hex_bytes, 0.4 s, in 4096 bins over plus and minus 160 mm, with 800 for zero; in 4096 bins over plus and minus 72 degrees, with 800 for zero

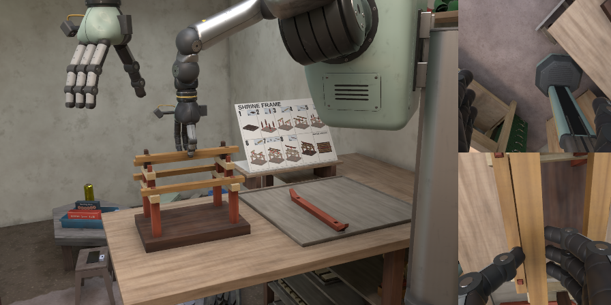R -128 291 1211, -2 100 2, -33 -3 94, 18, tips 0 -19 144, 23 17 146, 0 17 146, -23 18 146. L -210 74 756, 0 100 0, 48 0 88, 126, tips 0 76 145, 23 -74 147, 0 -74 147, -23 -74 147. Base. Camera 559, -1 24 97, 100 3 0

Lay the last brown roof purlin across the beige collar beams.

7F77FF8137FA7FC800F8F800800800800800800800800800800800800800800800800800800000800800800800800800800800800800800800800800800
